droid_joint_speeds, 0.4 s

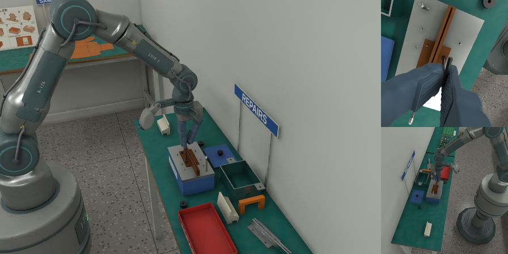R joints -17 29 106 1 45 -88, 531 154 172, -1 1 -100, -97 -24 0, 3. Torso joints 195. Base. Camera 438 -901 898, 9 84 -53, 99 -13 -3

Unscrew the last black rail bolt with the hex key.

[-0.01, -0.02, 0.03, -0.01, -0.04, 2.26, 1.00, 0.000, 0.000, 0.000, 0.000]
